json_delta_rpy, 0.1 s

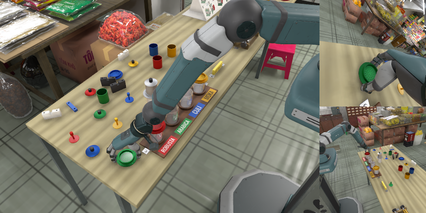R 512 488 14, 1 1 -100, 70 72 1, 69, tips 15 4 124, 24 89 125, 6 88 125. Base. Camera 65 754 775, 49 -50 -71, -75 -66 -5

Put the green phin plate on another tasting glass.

{"arm": {"position": {"x": 0.2, "y": -0.1, "z": 7.6}, "grip": 0.57, "thumb": {"thumb_x": 0.0, "thumb_y": -1.5, "thumb_z": 0.0}, "index": {"index_x": 0.0, "index_y": 1.0, "index_z": 0.0}}}
